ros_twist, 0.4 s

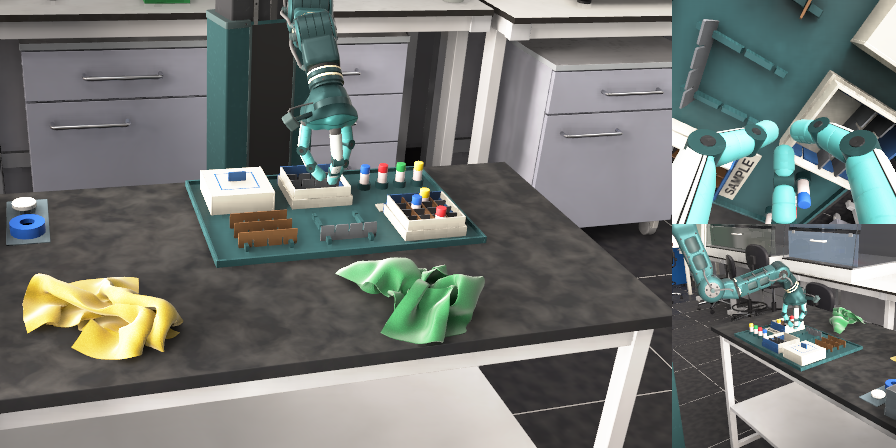R 473 -166 930, 5 6 -100, -97 25 -3, 14, tips 0 -15 152, 13 8 152, -13 8 153. Base. Camera 1728 -956 1584, -75 48 -45, 51 86 7

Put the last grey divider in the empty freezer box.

twist: {linear: {x: 0.203, y: -0.040, z: -0.016}, angular: {x: 0.06, y: 0.07, z: 0.02}}
gripper: {position: 0.013}
thumb: {thumb_x: 0.000, thumb_y: 0.000, thumb_z: 0.000}
index: {index_x: 0.000, index_y: 0.000, index_z: 0.000}
middle: {middle_x: 0.000, middle_y: 0.000, middle_z: 0.000}
cmd_vel: {linear: {x: 0.000, y: 0.000}, angular: {z: 0.000}}
